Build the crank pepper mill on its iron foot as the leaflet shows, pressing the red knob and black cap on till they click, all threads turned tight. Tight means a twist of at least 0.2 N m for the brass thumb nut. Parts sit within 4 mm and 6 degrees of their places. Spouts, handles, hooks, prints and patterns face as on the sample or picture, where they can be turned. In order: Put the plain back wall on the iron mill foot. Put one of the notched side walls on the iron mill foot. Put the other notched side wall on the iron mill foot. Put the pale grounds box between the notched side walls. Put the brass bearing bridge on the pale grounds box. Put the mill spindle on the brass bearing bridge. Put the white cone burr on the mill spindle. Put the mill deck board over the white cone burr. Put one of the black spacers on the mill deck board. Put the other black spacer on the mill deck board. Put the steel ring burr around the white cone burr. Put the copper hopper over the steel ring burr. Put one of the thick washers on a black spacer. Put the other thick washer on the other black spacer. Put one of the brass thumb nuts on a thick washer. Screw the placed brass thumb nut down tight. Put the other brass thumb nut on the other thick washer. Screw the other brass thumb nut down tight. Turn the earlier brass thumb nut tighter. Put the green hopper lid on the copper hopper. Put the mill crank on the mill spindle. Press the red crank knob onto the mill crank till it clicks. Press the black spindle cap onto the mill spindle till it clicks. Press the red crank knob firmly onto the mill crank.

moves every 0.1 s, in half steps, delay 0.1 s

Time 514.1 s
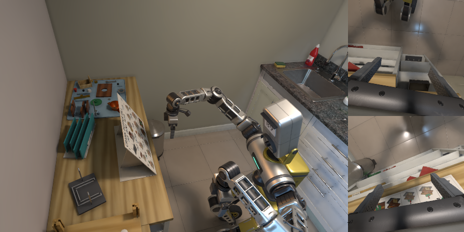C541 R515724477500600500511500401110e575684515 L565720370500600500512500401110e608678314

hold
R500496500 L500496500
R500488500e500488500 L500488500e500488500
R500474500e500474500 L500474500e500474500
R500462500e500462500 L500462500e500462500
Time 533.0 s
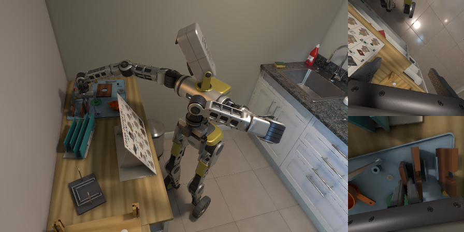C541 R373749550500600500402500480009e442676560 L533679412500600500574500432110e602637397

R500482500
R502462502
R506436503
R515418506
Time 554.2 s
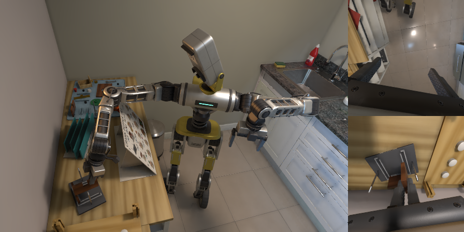C541 R427728390474595483553500415009e439667471 L593679412500600500599500487110e658638440

R500566500
R500536500
R500514500
hold
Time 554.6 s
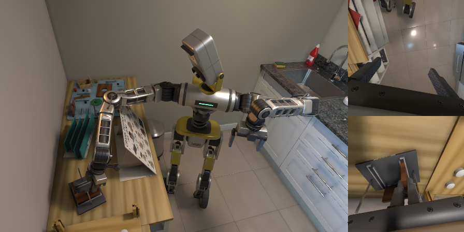C541 R427742390474595483555500416009e439671469 L593679412500600500599500486110e658638440

hold
hold
R499506502
R496514503
R496516503
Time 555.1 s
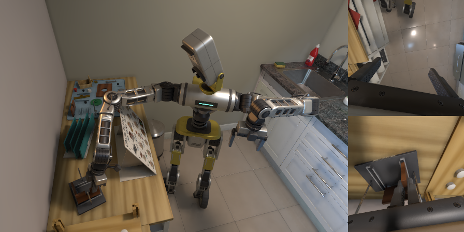C541 R427743390474595483555500416009e439672469 L593679412500600500599500486110e658638440

R497512501
R500510500
R500510500
hold
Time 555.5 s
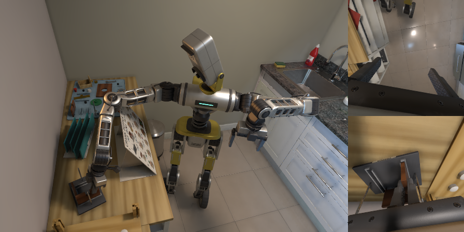C541 R426746390474595483555500416009e439673469 L593679412500600500599500487110e658638440

R500502500
hold
hold
R500504500
R500506500
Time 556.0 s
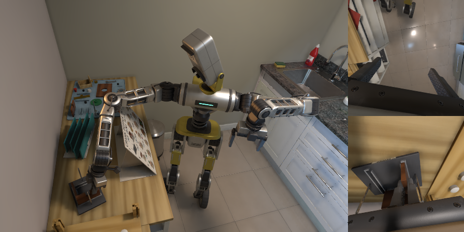C541 R426747390474595483555500416009e439673469 L593679412500600500599500487110e658638440

R500506500
hold
hold
Re502494496
Re505482491
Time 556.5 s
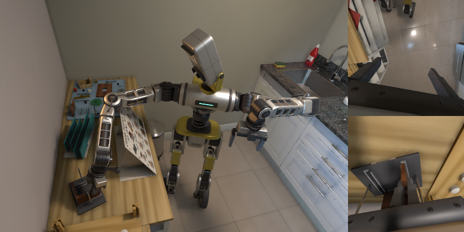C541 R426747390474595483555500416009e439674468 L593679412500600500599500486110e658638440

Re506476494
Re506476492
Re507476490
Re510474485
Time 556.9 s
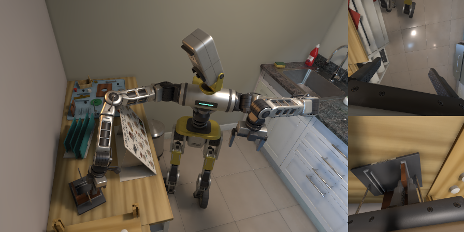C541 R426747390474595483555500416009e440669467 L593679412500600500599500487110e658638440

hold
hold
Re503494495
hold
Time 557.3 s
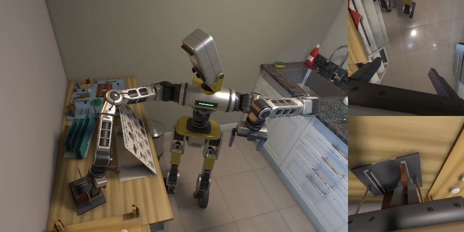C541 R426747390474595483555500416009e442666465 L593679412500600500599500486110e658638440

hold
R500500500500500500511
hold
hold
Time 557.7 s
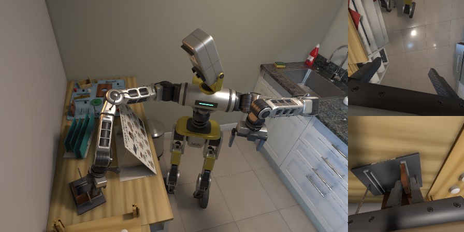C541 R426748390474595483555500416020e442665465 L593679412500600500599500486110e658638440

R500490500
R500474500e493500514
R501450498e489500521
R500430500e488498523
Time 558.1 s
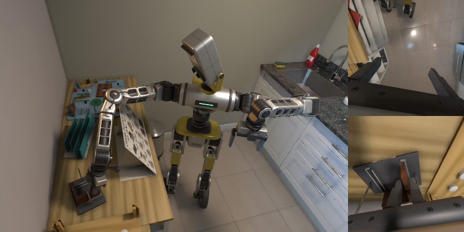C541 R426744390474595483555500416020e441665466 L593679412500600500599500487110e658638440

R500424500e489498521
R500432500e493494517
R500452500
R500468500
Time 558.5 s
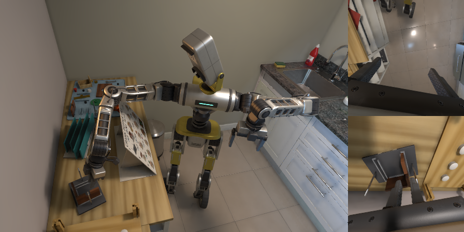C541 R426729390474595483555500416020e439664470 L593679412500600500599500487110e658638440

R500484500
hold
hold
hold
B500500495
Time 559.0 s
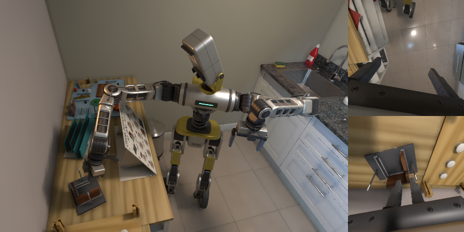C541 R426726390474595483555500416020e439663471 L593679412500600500599500487110e658638440

B500500483
B500500468
R496500503 B500500454
R496500503 L497500501 B500500443
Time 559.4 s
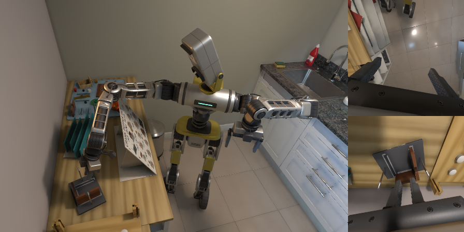C541 R419726399473595485549500413020e438663477 L587679410500600500598500480110e655638435

R497500503 B500500434
L498500499 B500500428
B500500426
B500500428
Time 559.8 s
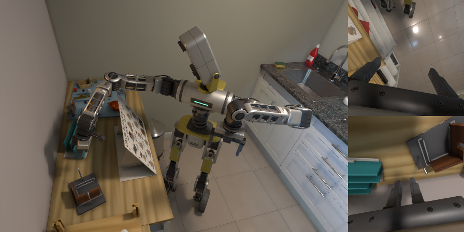C541 R400726430471595490531500405020e434663501 L566679407500600500592500461110e639638419

B500500432
B500500439
B500500450
B500500463
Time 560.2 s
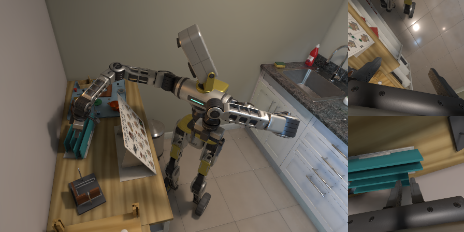C541 R388726463470595496512500401020e435663527 L547679409500600500583500444110e620638405

R502500496 B500500478
L502500500
R502500496 L504500498
hold
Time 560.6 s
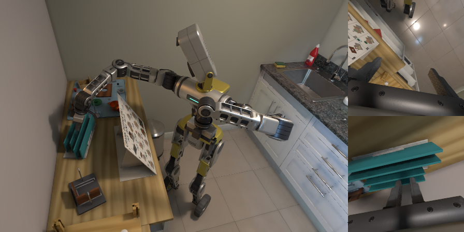C541 R386726472470595498507500400020e437663536 L541679410500600500580500439110e612638401

L500500500
hold
hold
hold
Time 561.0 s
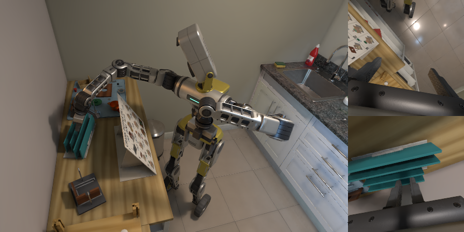C541 R386726472469595498507500400020e437663536 L542679409500600500580500440110e612638401

R496502510500510498500
R493504522498522494500
R489504532498532492500
R487504536498536490500
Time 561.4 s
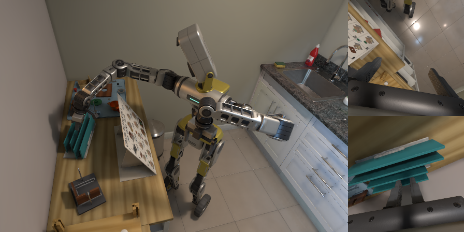C541 R385727475472596500496499400020e437663536 L542679409500600500580500440110e612638401

R485506536496538490500
R485506536496538490500
R487506536498536490500
R487504536498536490503
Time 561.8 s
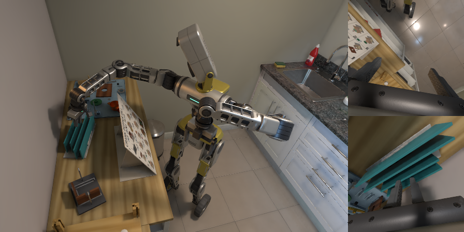C541 R382728483480598504469498405020e437665537 L542679409500600500580500440110e612638401

R487504536496538492500
R487504536496538492506
R485506536494538492500
R487506534494538492505
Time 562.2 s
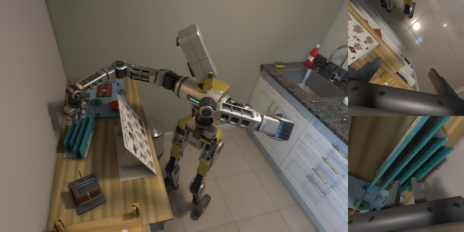C541 R379729491488599506444498417026e437666538 L542679409500600500580500440110e612638401

R487506536494536492500
R485504534494536492506
R485504534492538494500
R485504532492538494506
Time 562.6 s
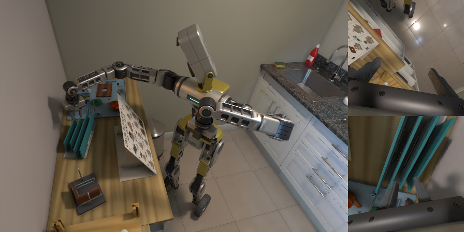C541 R376730498495600503423498436037e436668539 L542679409500600500580500440110e612638401

R485504534492536494500
R485506534492536496506
R485506534492538496500
R485504532492538496504
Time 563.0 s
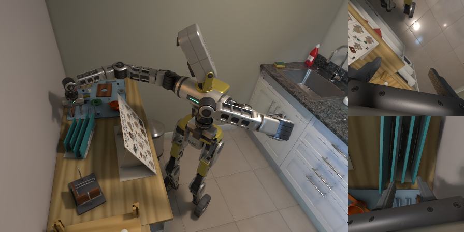C541 R373731506499600498409498460049e437669541 L542679409500600500580500440110e612638401

R485504532490536496500
R485504534490536498503
R483504534490538500500
R483504532490538500500
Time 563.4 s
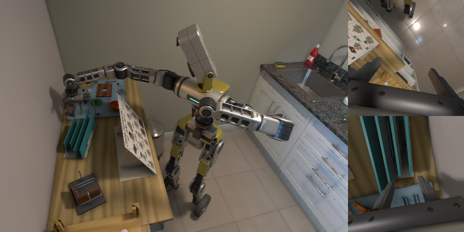C541 R370732513499600491401498486056e437671543 L542679409500600500580500440110e612638401

R483504532490536500500
R483506532490536500500
R483506534490538500500
R483504534490538502503
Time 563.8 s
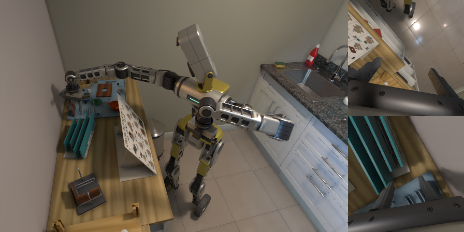C541 R366733520496599484401498514056e437672547 L542679409500600500580500440110e612638401

R483502532490536502500
R481504533490536504500
R481504535492538504500
R481504537492538504500
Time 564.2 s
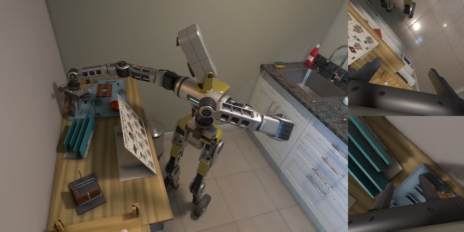C541 R362734527489597479409498541059e439673552 L542679409500600500580500440110e612638401

R481504535492538506500
R481504535492536506500
R479504537492536506500
R479504537492538506500
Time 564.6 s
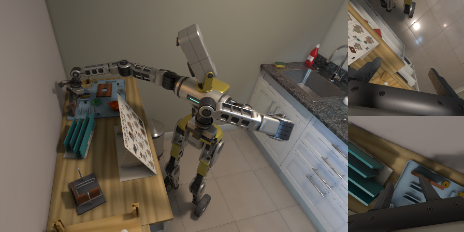C541 R358734534479595478424498564059e440674557 L542679409500600500580500440110e612638401

R479504535492538508500
R479504537494536508500
R479504539494536508500
R479504537494538508500
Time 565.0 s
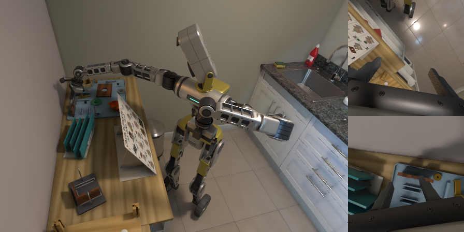C541 R353735542468593480444498583059e442675562 L542679409500600500580500440110e612638401

R479504537494538508500
R479504537496536508500
R481510537496534508500
R483516530496530508500
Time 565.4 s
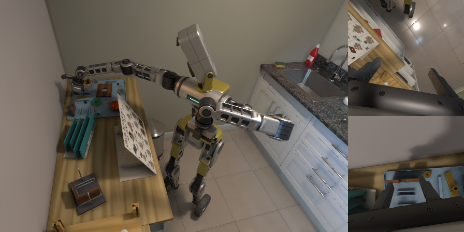C541 R349736550458590487469499595059e443676564 L542679409500600500580500440110e612638401

R491520520498518504500
R496518506e496498494
Re496498494
R500502498500500502500
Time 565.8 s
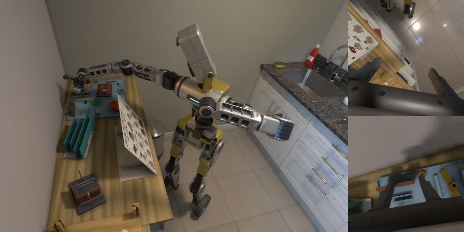C541 R347740554454589491480500598059e443676564 L542679409500600500580500440110e612638401

R500500500
hold
R500502500
R500514498
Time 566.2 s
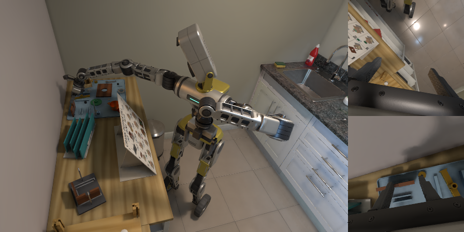C541 R347740554454588491480500598059e443676564 L542679409500600500580500440110e612638401

R500526500
R500532500
R500532500
R500526500
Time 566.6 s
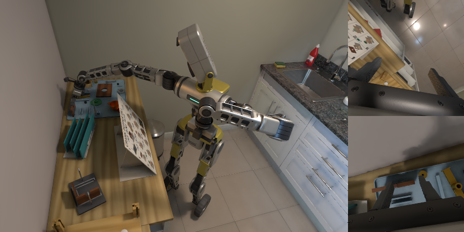C541 R347745553454588491480500598059e442678562 L542679409500600500580500440110e612638401

R500516500
R500508498
hold
hold
